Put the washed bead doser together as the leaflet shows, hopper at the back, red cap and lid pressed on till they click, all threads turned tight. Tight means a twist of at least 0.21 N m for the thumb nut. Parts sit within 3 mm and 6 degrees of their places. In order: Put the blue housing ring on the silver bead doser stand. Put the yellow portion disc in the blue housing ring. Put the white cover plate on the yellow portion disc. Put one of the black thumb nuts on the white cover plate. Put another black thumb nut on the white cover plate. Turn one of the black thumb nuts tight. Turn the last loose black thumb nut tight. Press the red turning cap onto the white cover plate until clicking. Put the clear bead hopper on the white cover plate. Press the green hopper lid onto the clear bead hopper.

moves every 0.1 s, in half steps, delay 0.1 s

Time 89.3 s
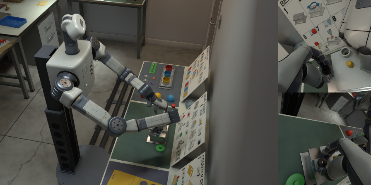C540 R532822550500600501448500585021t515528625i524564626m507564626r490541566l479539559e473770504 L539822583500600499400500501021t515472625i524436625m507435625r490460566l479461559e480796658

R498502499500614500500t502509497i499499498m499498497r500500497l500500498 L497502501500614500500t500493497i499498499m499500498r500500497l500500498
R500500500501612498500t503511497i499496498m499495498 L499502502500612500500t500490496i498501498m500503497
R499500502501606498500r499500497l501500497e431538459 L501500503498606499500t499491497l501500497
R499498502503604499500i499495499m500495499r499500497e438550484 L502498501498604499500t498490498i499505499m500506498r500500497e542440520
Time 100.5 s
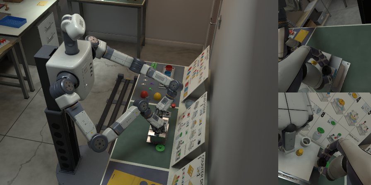C540 R532822550500600500596500472018t512529624i523563625m506561625r490543556l478542551e449796502 L539822584500600500575500566031t517476624i524430625m505429625r490459559l478460553e500772650

Lm501500500l501500504
Rt516532486m499486494 Lr500501505
Lr500500502l500500502
L501502503500502500500t500500501i500500501r500500502
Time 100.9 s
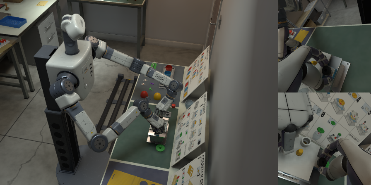C540 R532822550500600500596499472018t512529624i523563625m506561625r490543556l478542551e449796502 L539822584500600500575500566033t515478624i524430625m506429625r490460565l478460558e500772650

hold
hold
Rt517532486m499487494 Lt500499500l501501501
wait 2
R500500500500500500500
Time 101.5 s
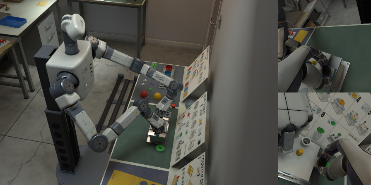C540 R532822550500600500596499472017t512529624i523563625m505560625r490543556l478542551e449796502 L539822584500600500576500565033t515477625i524430626m506429625r490460566l479461559e500772650

hold
Rt517532486i497482493m501489495
R501500503
R500500500500500500500
hold
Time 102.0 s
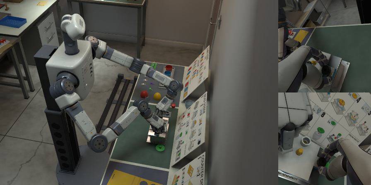C540 R532822549501600500596499473017t514529624i524564625m506560625r490543556l478542551e448796501 L539822584500600500576500565033t515477624i524430626m506429625r490460566l479461560e500772650

hold
hold
R503500505t512523492i498487496m500493497
R502500507t504507498i499496499m500498499
R502498507t500499500i500502500m500501500
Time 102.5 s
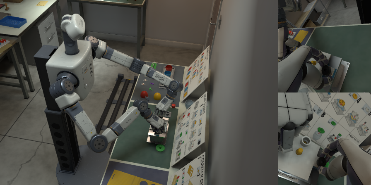C540 R532822549501600500596499474018t514529624i524564625m506560625r490543556l478542551e448796501 L539822584500600500576500565033t515477624i524430626m506429625r490460566l479461560e500772650

R502500507501500503500t501497500i500504500m500503500
Rt502495500i500506500m500506500
Rt503492500i500509500m500512500r500498503l500499501
R499500502500500500500i500505500m501512500r500498506l501498505
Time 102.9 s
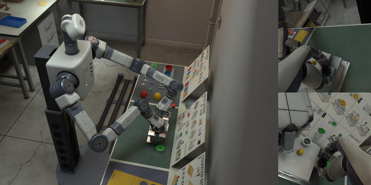C540 R532822550500600500597500474031t514523624i524570626m506567625r490542557l478542551e449796502 L539822584500600500576500565033t515477624i524430626m506429625r490460566l479461560e500772650

Rt501497500m501507500r500499505l500498504
Rt500501500m500501500r500500503l501498506
Rm500498500r500500502
Rt500501500m500499500r500500502l501499504 Lt500502500i500498500m500498500
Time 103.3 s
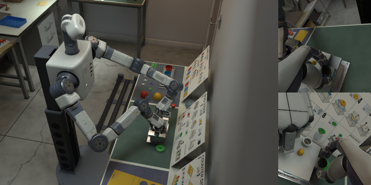C540 R532822550500600500597500474037t515521624i524573626m506573625r490541562l479539557e449796502 L539822584500600500576500565033t515477624i524430626m506429625r490460566l479461560e500772650

Rr500500502
Rr500500502
Rr500500502
R500496500 L500498500
R495478496505502497500 L502482501500494500500
R487458489513504493500t500498500i500502500m500502500 L503464503500486500500t500503500i500497500m500497500
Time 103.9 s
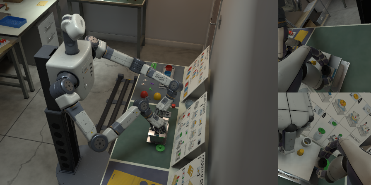C540 R532822550500600500596500474037t515521624i524573626m506573625r490541565l479539560e449796502 L539822584500600500576500565036t515479625i524428626m506427625r490460566l479461560e500772650

R470452476523506488500 L510462516500476500500
R456458465530510486500 L516472530500468500500t500502500m500498500
R452462460532512485500 L521486538500464500500
R449466461534510486500 L525494541500464500500
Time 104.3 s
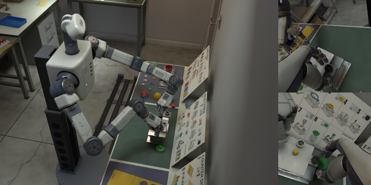C540 R527813546507599515595497469040t515519624i524575626m506575625r490541565l479539560e441797495 L541815588500600500564500576042t515481625i524425626m506425625r490460566l479461560e499771657

R448470460534510486500 L527500542500464500500
R448472458532512485500 L525504541500464500500
R447472456532512485500 L525508541500464500500
R446474458534510486500e398482457 L525508541500464500500
